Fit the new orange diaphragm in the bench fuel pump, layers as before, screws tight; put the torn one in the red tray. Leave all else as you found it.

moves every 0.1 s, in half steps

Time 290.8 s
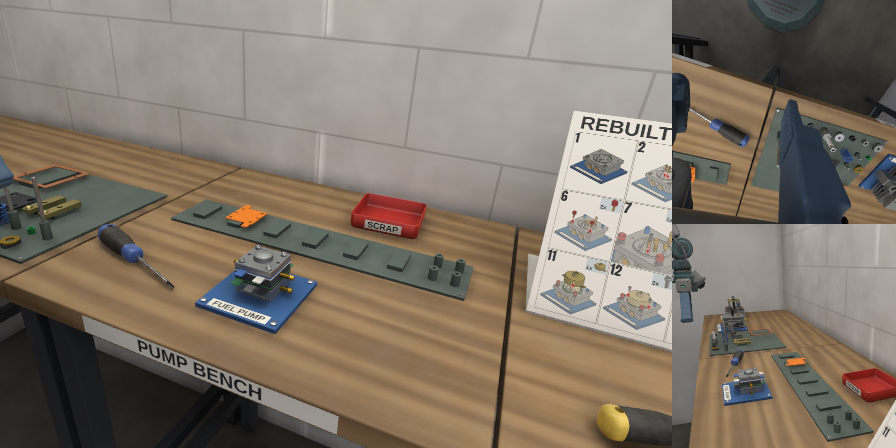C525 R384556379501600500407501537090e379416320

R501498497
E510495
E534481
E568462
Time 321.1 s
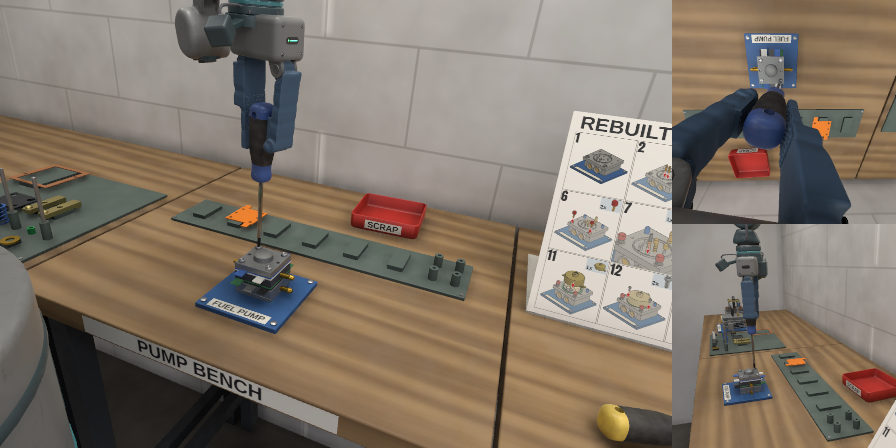C525 R477541393500600500423499564031e433412337

R496496488502378499500
R497498490502378499500
R499498490500378498500
R502498490500378498500
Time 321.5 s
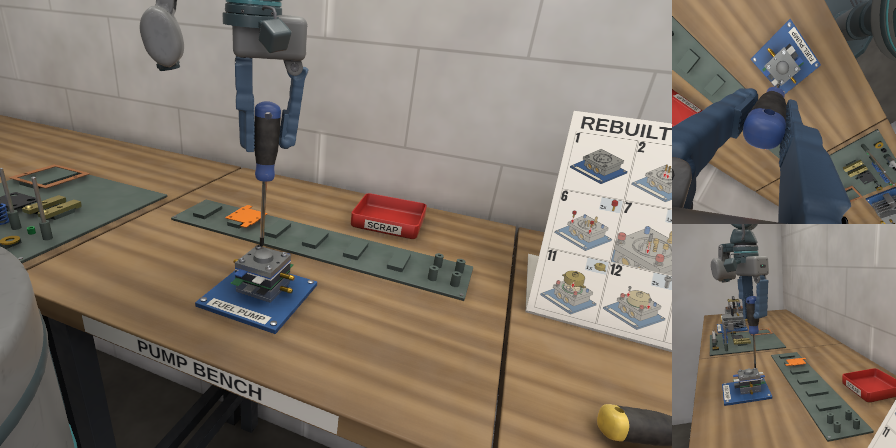C525 R477541391500600500404500472031e433411336

R502498490500378498500
R504496491501378498500
R505496493501376498500
R507496496500376500500
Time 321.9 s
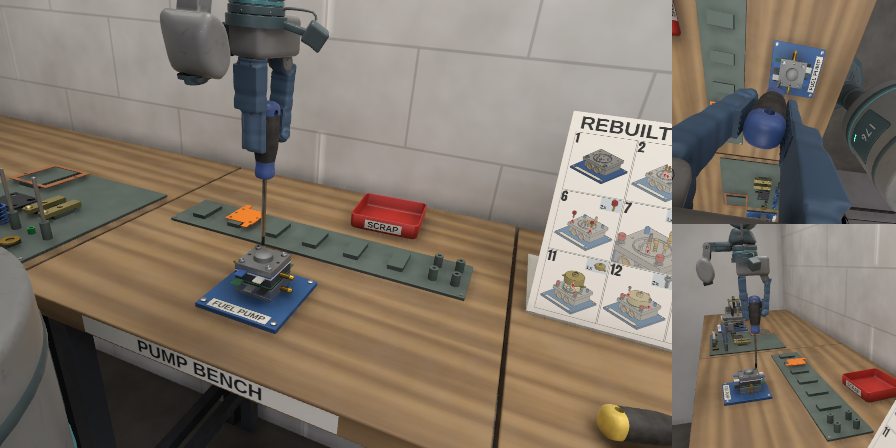C525 R478541389500600500460500408031e433411335

R508498498499378498500
R508498500501378498500
R506498500502378498500
R504496501502386498500
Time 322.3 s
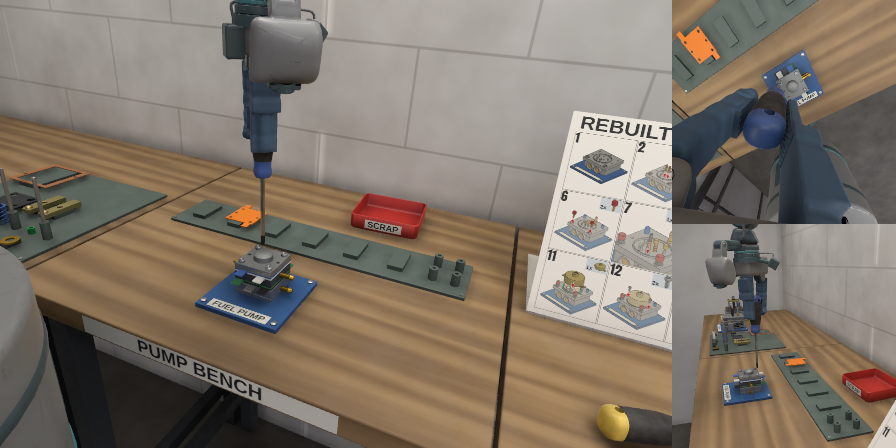C525 R480541390500600500544500410031e434412335

R502496501501426498500
R500498500500470500500
R498498499500494500500
hold
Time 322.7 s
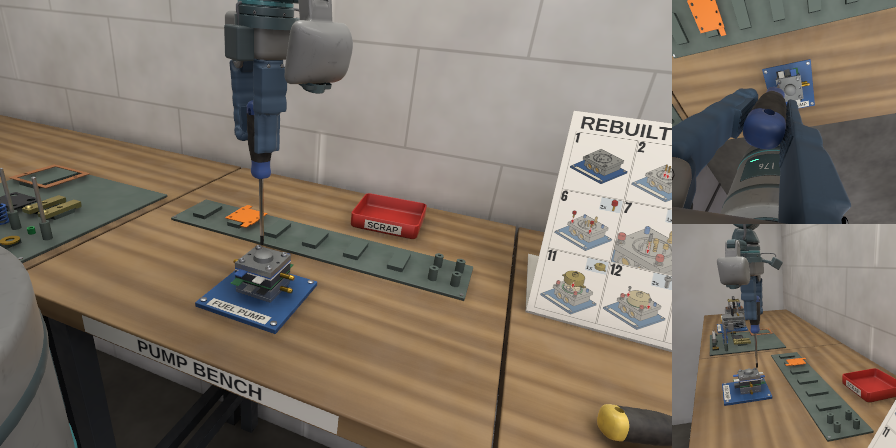C525 R481541390500600500563500422031e434412336

hold
R497490497
R496486499500508500500
R493488499500548500500
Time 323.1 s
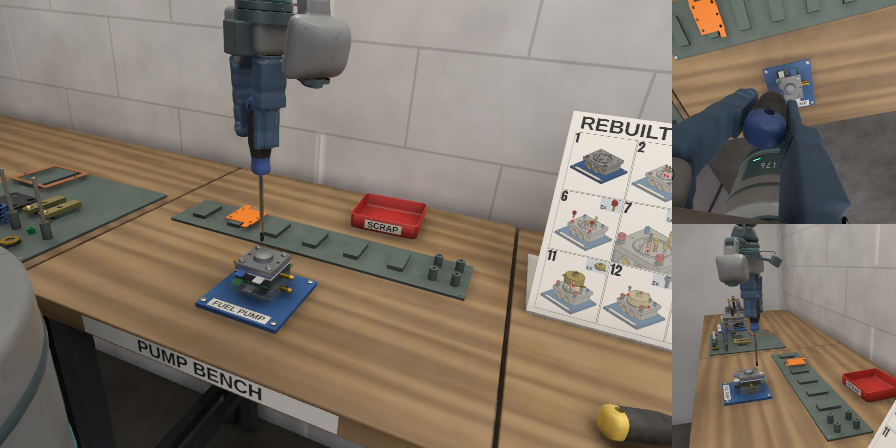C525 R480539390500600500559500419031e434411335

R488494498500594500500
R485496498499620502500
R485496499499626502500
R486498502500626502500
